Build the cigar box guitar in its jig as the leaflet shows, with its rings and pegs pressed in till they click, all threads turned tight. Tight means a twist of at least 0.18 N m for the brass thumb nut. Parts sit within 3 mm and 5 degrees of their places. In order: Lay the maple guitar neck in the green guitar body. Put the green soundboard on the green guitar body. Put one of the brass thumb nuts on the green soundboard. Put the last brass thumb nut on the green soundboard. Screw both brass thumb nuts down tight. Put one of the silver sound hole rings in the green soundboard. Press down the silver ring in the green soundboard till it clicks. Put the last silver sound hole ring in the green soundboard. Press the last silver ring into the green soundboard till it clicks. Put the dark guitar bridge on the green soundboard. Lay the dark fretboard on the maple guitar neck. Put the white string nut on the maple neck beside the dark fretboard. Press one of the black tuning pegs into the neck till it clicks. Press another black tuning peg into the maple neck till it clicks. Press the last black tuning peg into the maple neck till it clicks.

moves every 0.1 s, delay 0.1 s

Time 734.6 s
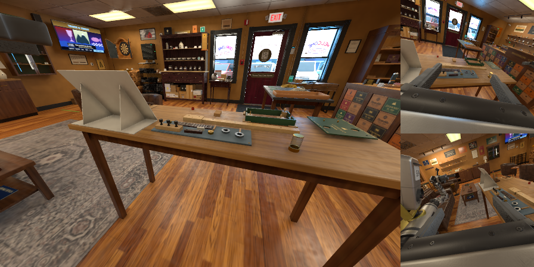C526 R577497294405507531532505595110e624555240 L445493305560507579580496440110e376552266

hold
R500499500 L500499500
R500495500e500495500 L500495500e500495500
R500490500e500490500 L500490500e500490500
R500485500e500485499 L500485500e501485501
R500481500e500481500 L500481500e500481501
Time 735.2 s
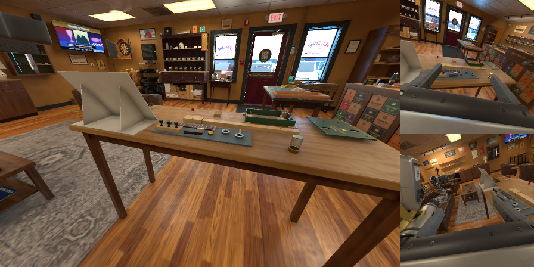C526 R577497294405507531532505595110e624555240 L445492305560507579580496440110e376551266

R500477500e500478501 L500477500e499476498
R500473500e500475503 L500473500e497472496
R500475500e500476502 L500475500e499475498
R500478500e500478500 L500478500e500478500
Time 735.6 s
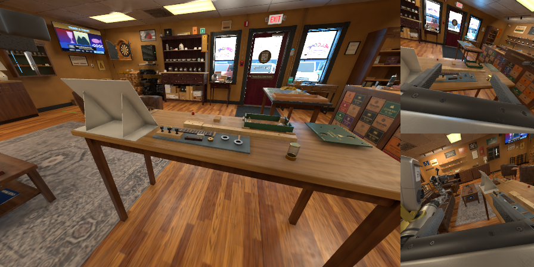C526 R577496294405507531532505595110e624554241 L445491305560507580580496440110e375550265

R500479500e500479499 L500480500e500480500
R500479500e500479500 L500479500e500479500
R500480500e500480499 L500480500e501480501
R500479500e500479499 L500479500e501480501
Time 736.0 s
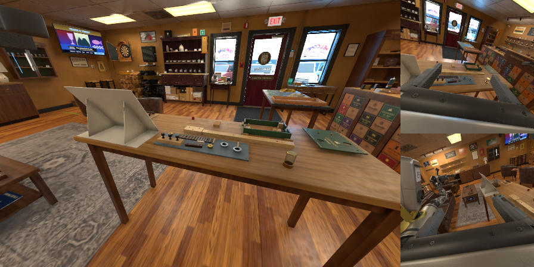C526 R577495294405507531532505595110e624554241 L445491305560507579580496440110e375549265

R500478500e500478499 L500479500e500479501
R500479500e500479500 L500479500e500479500
R500479500e500479500 L500479500e500479500
R500478500e500479500 L500478500e500478500
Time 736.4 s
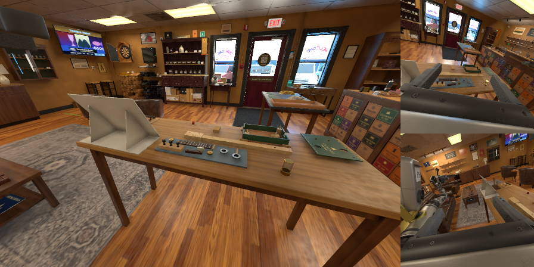C526 R577496294405507531532505595110e624554240 L445491305560507579580496440110e376550265

R500480500e500480500 L500480500e500480500
R500482500e500481500 L500481500e500481500
R500481500e500481500 L500481500e500481500
R500481500e500481500 L500481500e500481500
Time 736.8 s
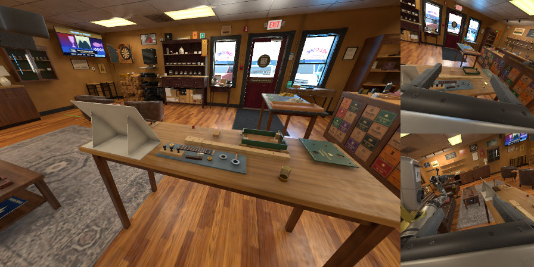C526 R577496294405507531532505595110e624554240 L445491305560507579580496440110e375549265

R500481500e500481500 L500481500e500481500
R500481500e500481500 L500481500e500482501
R500481500e500481500 L500481500e500481500
R500481500e500481500 L500481500e500481500
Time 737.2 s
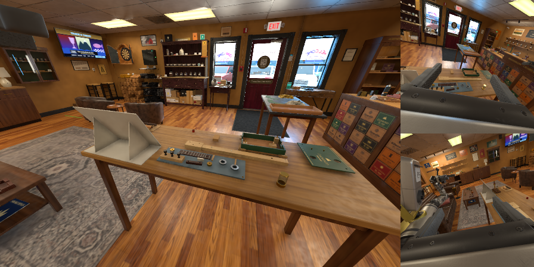C526 R577495294405507531532505595110e624554240 L445491305560507579580496440110e375549265

R500481500e500481500 L500481500e500481500
R500482500e500482500 L500482500e501483501
R500484500e500483499 L500484500e502485502
R500487500e500485497 L500487500e503488504
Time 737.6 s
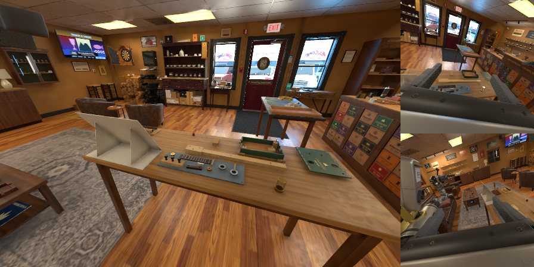C526 R577495294405507531532505595110e624554240 L445491305560507579580496440110e376549265

R500491500e500490498 L500491500e502492503
Re500496499 L500496500
hold
hold
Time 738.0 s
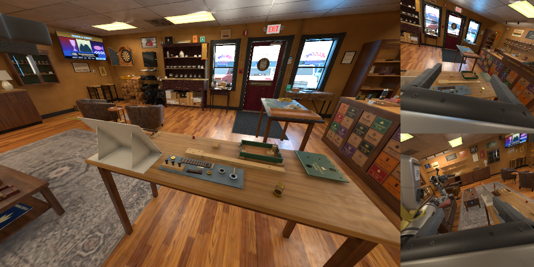C526 R577497294405507532532505595110e624555240 L445493305560507579580496440110e376552267

hold
hold
Re495505511
Re490510521
Re487511526
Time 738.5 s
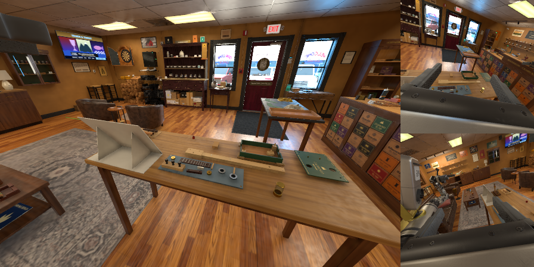C526 R577497294405507532532505595110e623556241 L445493305560507579580496440110e376552267

Re486510526
Re486507526
R500500500
hold
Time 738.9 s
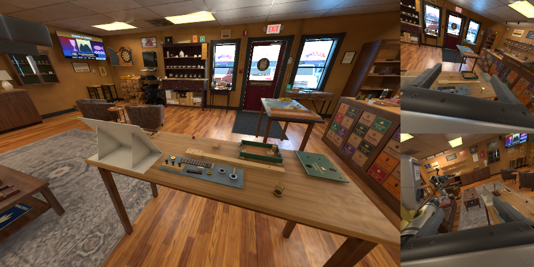C526 R577497294405507532532505595110e617560252 L445493305560507580580496440110e376552267

hold
hold
hold
R508514506495507497491e502505492 L501509508498500503500
R516530513490514494480 L502519516496501506493
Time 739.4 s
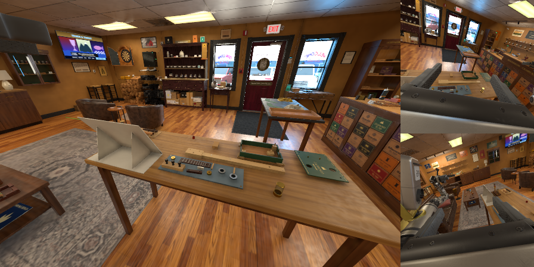C526 R577497294405507531532505595110e617560253 L445492305560507579580496440110e376551266

R522542517486518493500 L504531524494502509500
R526547519485520492488 L506540528492503512491
R527549519484522491500 L508546529491504514500
R528549518483522490488 L510548526491506515495
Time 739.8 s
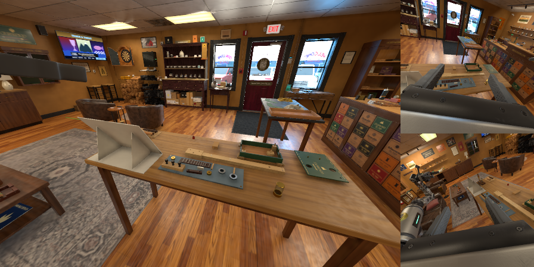C526 R586513301417523551555517582078e620565242 L446505314561522577578501438099e378556267

R528548518483522490500e504504476 L512550521491507514500
R528548518484522491494 L513551517492508514496
R529549517484522491500 L514552513492509514500e497497494
R529549515483522491500 L515552510492510515495e495491495
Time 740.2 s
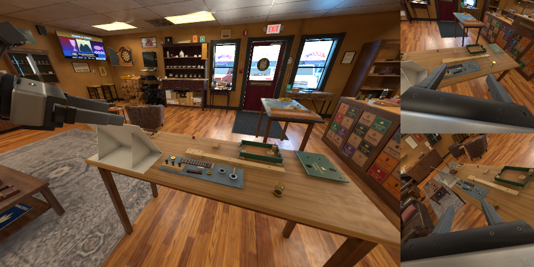C526 R598534309441547566580525554060e621567232 L451526324561544566570509429090e378559266

R529549515483522491500 L516552505493512515500e496489498
R529548515484522490500 L517552502493513514496e498488502
R529548514484522490500 L519552498493514513500e501496508
R529547513484523491500 L519551494493515513495e509509517
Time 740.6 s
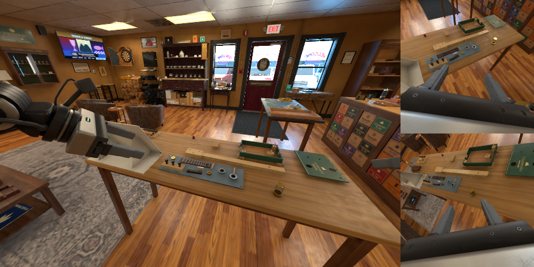C526 R610556315471570565596522519060e623565226 L458549327559563550554514417081e377555265

R529547513484523491500 L520551490493517512500
R529546512484522491500 L520550486494518512496
R525541510486519492500 L520549482494519512500
R521533508488516493500 L520547479495520512495
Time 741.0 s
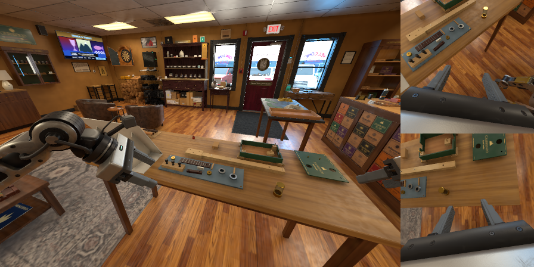C526 R623576321501586551598509483060e623563229 L467571323556578529530513406072e382561272

R512519505493509496500 L519546476495521511500
R504507501498503498500 L518544473495522510495
L518542469495523509500
R499500499500500500500 L518539468495523508500
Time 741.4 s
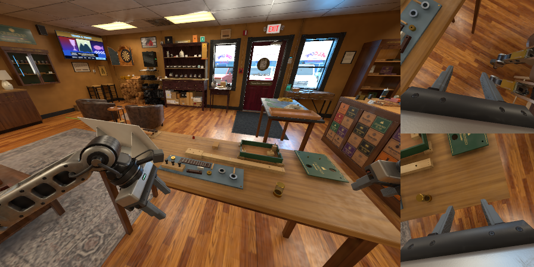C526 R628585323514591540595500468060e622565235 L475591313548588506497508400062e390570278

L514531473496520506500
L509521479497515505500
R500499500 L504510488
L501503496500502501497
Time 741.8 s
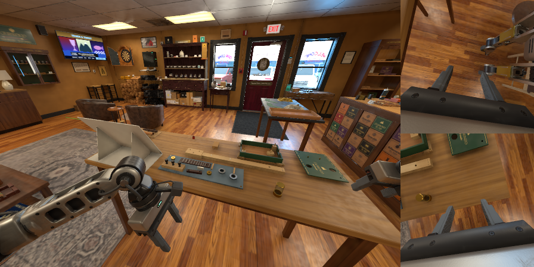C526 R628585323514591540595500468060e622565235 L481604301538592488468501405062e397577282

L500500500500500500497
hold
hold
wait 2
Re506487495
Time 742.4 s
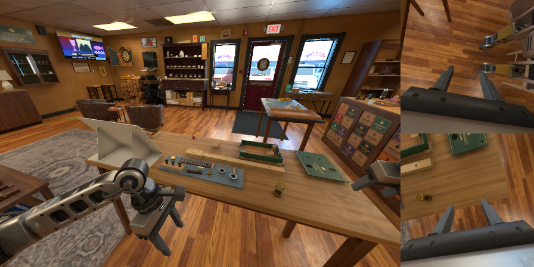C526 R628585323514591540595500468060e622565235 L481605300537592487467500406059e397577282

Re509479493
Re509477492
Re507479494
R500500500e506480494
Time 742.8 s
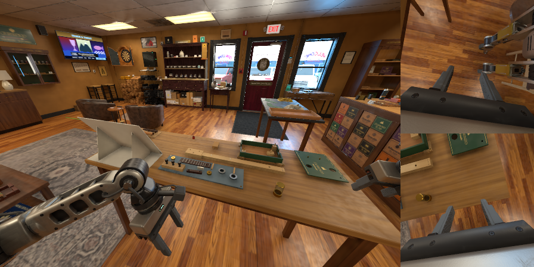C526 R628585323514591540595500468060e625558233 L481605300537592487467500406059e397577282

Re505481495
Re504483496
Re503484497
Re502487498
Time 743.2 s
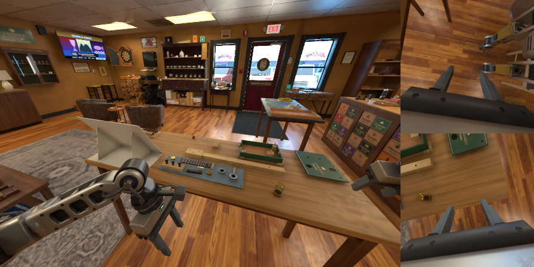C526 R628585323514591540595500468060e627550231 L481605300537592487467500406059e397577282

Re502487498
Re502486498
hold
Re501493498
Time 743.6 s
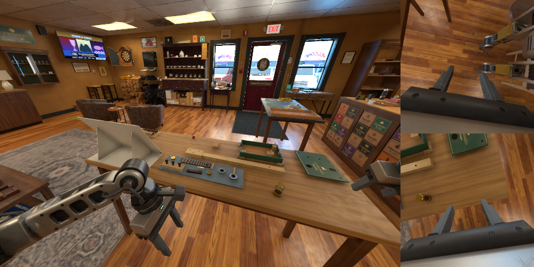C526 R628585323514591540595500468060e628544230 L481605300537592487467500406059e397577282

R500501500
hold
hold
B501500499
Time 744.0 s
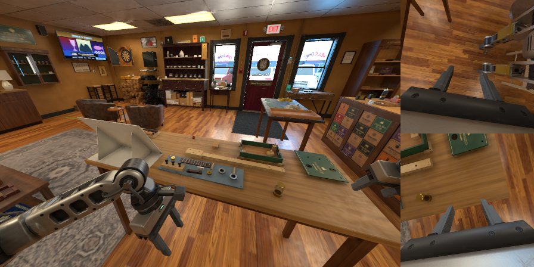C526 R628585323514591540595500468060e628542229 L481605300537592487467500406059e397577282

B505500492
B512500480
R501501500 B521499465
B529499452
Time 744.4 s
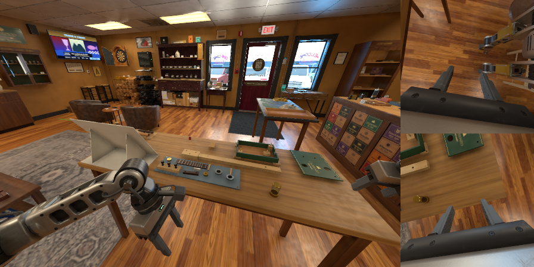C526 R628585323514591540595500468060e628543230 L481605301537592487467500406059e397577280

R502501500 L501500501500501500500 B536498442
B541498434
B544497428
R501501500 L501501500 B545497425
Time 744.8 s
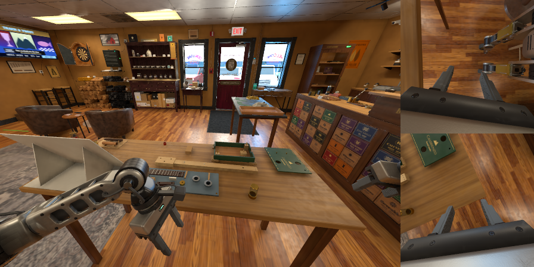C526 R629585323514591540595500468060e627542230 L481605300537592487466500406059e396577277

R501500499 B545497425
R500500499500501500500 B544497427
B541497432
R500500500500500500500 B536498440
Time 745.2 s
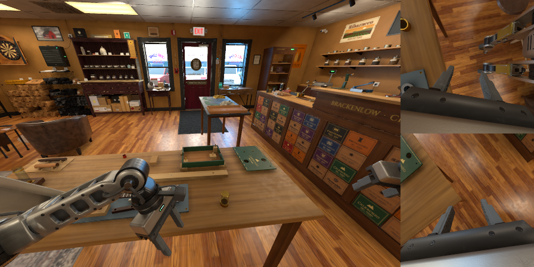C526 R629585322514591540594500467060e627542230 L482605300537592487466500406059e396577277

B530498450
B523499462
R499500500 B515500476
L499499499 B507500490
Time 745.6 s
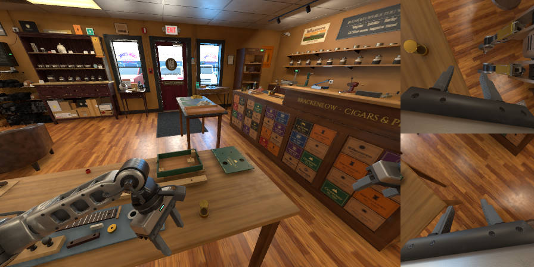C526 R628585322514591540595500467060e627542229 L481605300537592487466500406059e397577280

R498499501 L498499499 B505500504
B509500518
B518501532
R499501503 L499501502500499500500 B527501545
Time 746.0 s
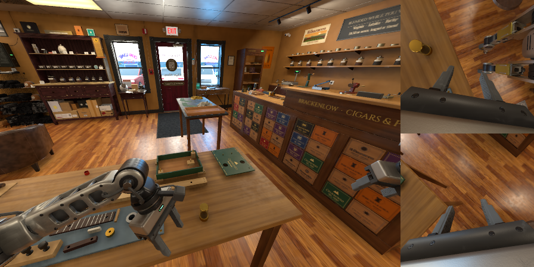C526 R628585323514590540595500467060e628543227 L481605301537592487466500406059e398577283

L499501501 B534501556
R499500502500499500500 B539502565
B542503571
B544503574
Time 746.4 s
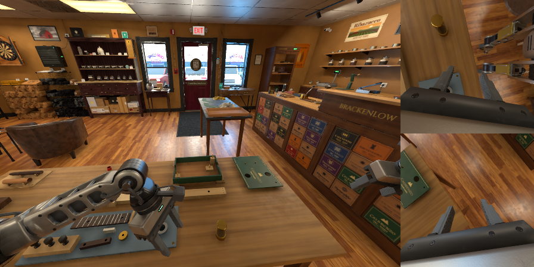C526 R628585323513591540595500468060e627543224 L481605300537592488467500406059e398577282

B544503575
B543503574
B541503569
B537502562
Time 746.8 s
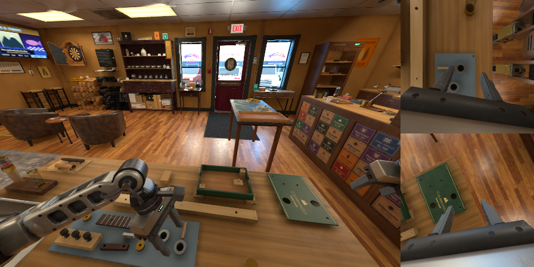C526 R628585323513591540595500468060e627543224 L481605300537592487467500406059e398577282

B531502553
B524501542
R500499498 B516501528
B508500514
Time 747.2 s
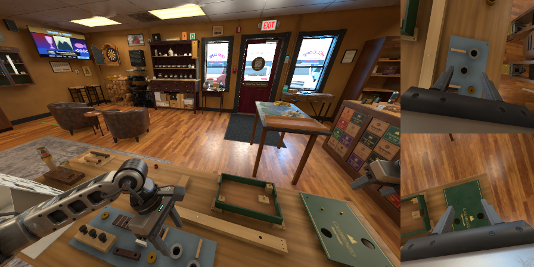C526 R628585323514591540595500468060e628543227 L481605300537592487467500406059e398577282

R502500497500501500500 L501499499
hold
hold
hold
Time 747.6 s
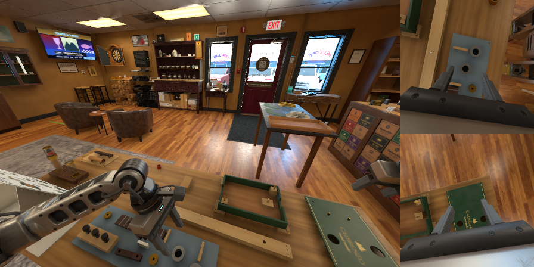C526 R628585323514591540594500467060e628543230 L481605300537592487467500406059e397577282

L501500503
L504501515
L508503529
L511504541
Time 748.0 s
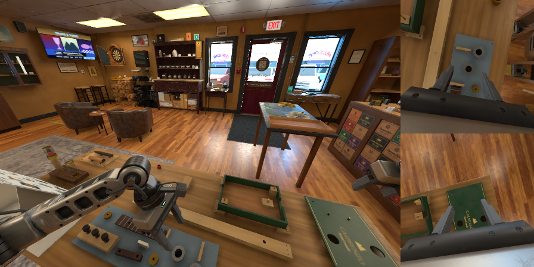C526 R628585323514591540595500467060e628543230 L482605305537592487467500406059e398577283

L513505547
L515510545
L517517537500499500500
L516524522
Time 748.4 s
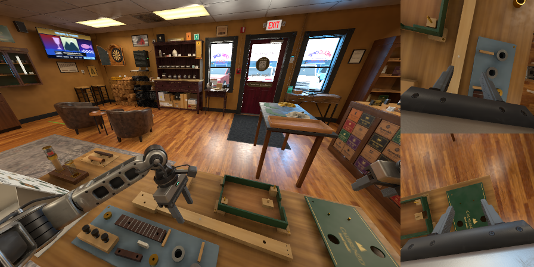C526 R628585323514591540595500467060e628543229 L488609323537592487467500406059e409578291

L513526509
L507517502
L502506500
hold
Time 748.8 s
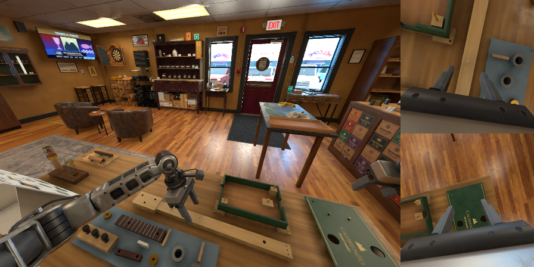C526 R628585323514591540595500467060e628543229 L493617327537592487467500406059e415581293

hold
L505508498
L509517496
L510521495
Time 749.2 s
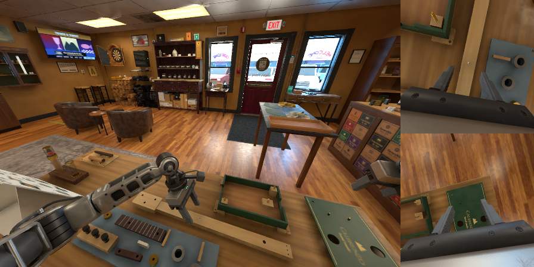C526 R628585323514591540595500467060e628543229 L494619327537592487467500405059e415581293

L508519497
L505514498
L503508499
hold
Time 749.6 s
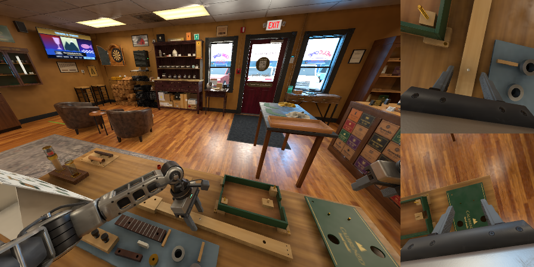C526 R628585323514591540595500467060e628543229 L497626325537592487467500406059e418584292

L500501500
L500500500500500500481
hold
hold
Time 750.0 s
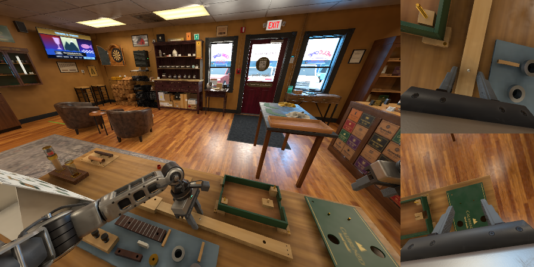C526 R628585323514591540595500467060e628543229 L497627325537592487467500406040e418585291

hold
L500500500500500500460
hold
hold
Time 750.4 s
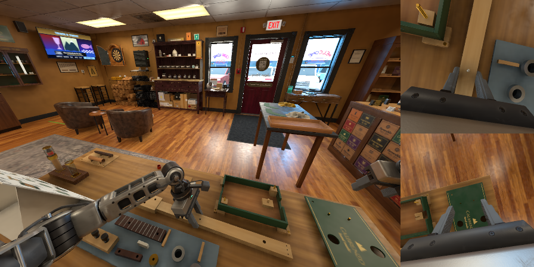C526 R628585323514591540595500467060e628543229 L497627325537592487467500406035e418585291

hold
L500487500
L500472500
L500461502
L502459504e505489511
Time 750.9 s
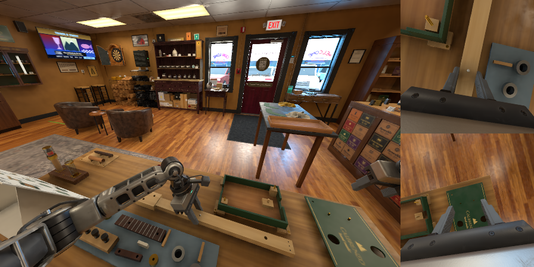C526 R628585323514591540595500467060e628543229 L497619325537592487467500405035e418583293

L507463513
L513470521
L517481530
L519491535
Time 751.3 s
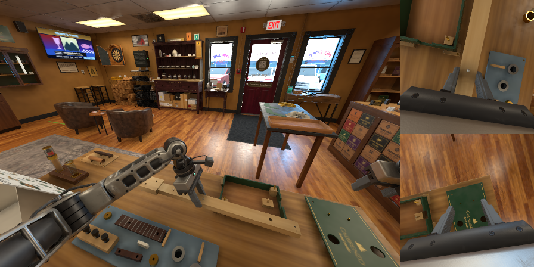C526 R628585323514591540595500467060e628543229 L501605332537592487467500406035e422578299

L521497538501499499500
L521499539
L521501539501499500500
L520505537
